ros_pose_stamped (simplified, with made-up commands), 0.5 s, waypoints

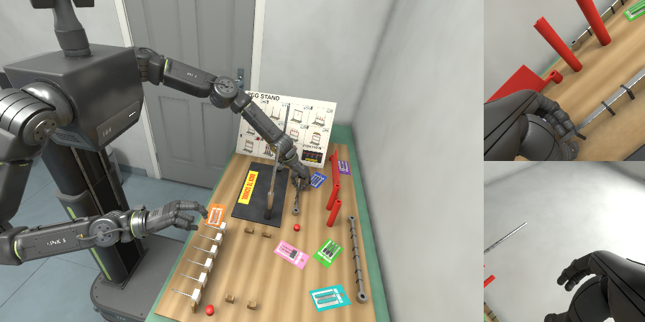R 446 -194 223, 83 26 -50, 45 24 86, 38, tips 13 14 105, 20 64 106, 5 65 105, -8 33 56, -18 32 50. L 697 230 28, 0 0 -100, -100 0 0, 14, tips 13 -27 103, 20 -53 105, 5 -54 104, -8 -34 54, -18 -33 49. Base. Camera 628 -548 706, -18 78 -60, 97 25 4
right_pose: {position: {x: 0.4463, y: -0.1939, z: 0.2233}, orientation: {x: 0.480, y: 0.721, z: 0.389, w: 0.314}}
right_gripper: {position: 0.0378}
right_thumb: {thumb_x: 0.0126, thumb_y: 0.0142, thumb_z: 0.1048}
right_index: {index_x: 0.0202, index_y: 0.0642, index_z: 0.1055}
right_middle: {middle_x: 0.0053, middle_y: 0.0649, middle_z: 0.1050}
right_ring: {ring_x: -0.0081, ring_y: 0.0334, ring_z: 0.0558}
right_little: {little_x: -0.0179, little_y: 0.0325, little_z: 0.0502}
left_pose: {position: {x: 0.6970, y: 0.2304, z: 0.0279}, orientation: {x: -0.706, y: 0.708, z: -0.002, w: 0.001}}
left_gripper: {position: 0.0138}
left_thumb: {thumb_x: 0.0132, thumb_y: -0.0272, thumb_z: 0.1030}
left_index: {index_x: 0.0198, index_y: -0.0530, index_z: 0.1046}
left_middle: {middle_x: 0.0052, middle_y: -0.0543, middle_z: 0.1044}
left_ring: {ring_x: -0.0083, ring_y: -0.0336, ring_z: 0.0543}
left_little: {little_x: -0.0180, little_y: -0.0328, little_z: 0.0491}
base: {forward: 0.0000, left: 0.0000, turn_left: 0.000}

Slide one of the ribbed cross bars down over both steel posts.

right_pose: {position: {x: 0.4462, y: -0.1937, z: 0.2234}, orientation: {x: 0.480, y: 0.721, z: 0.389, w: 0.314}}
right_thumb: {thumb_x: 0.0130, thumb_y: 0.0145, thumb_z: 0.1048}
right_middle: {middle_x: 0.0053, middle_y: 0.0650, middle_z: 0.1050}
right_ring: {ring_x: -0.0081, ring_y: 0.0333, ring_z: 0.0557}
right_little: {little_x: -0.0173, little_y: 0.0323, little_z: 0.0497}
left_pose: {position: {x: 0.6972, y: 0.2309, z: 0.0243}, orientation: {x: -0.706, y: 0.708, z: -0.002, w: 0.002}}
left_gripper: {position: 0.0098}
left_thumb: {thumb_x: 0.0128, thumb_y: -0.0300, thumb_z: 0.1041}
left_index: {index_x: 0.0196, index_y: -0.0495, index_z: 0.1051}
left_middle: {middle_x: 0.0052, middle_y: -0.0499, middle_z: 0.1048}
left_ring: {ring_x: -0.0083, ring_y: -0.0336, ring_z: 0.0553}
left_little: {little_x: -0.0180, little_y: -0.0327, little_z: 0.0501}
base: {forward: 0.0000, left: -0.0001, turn_left: 0.000}
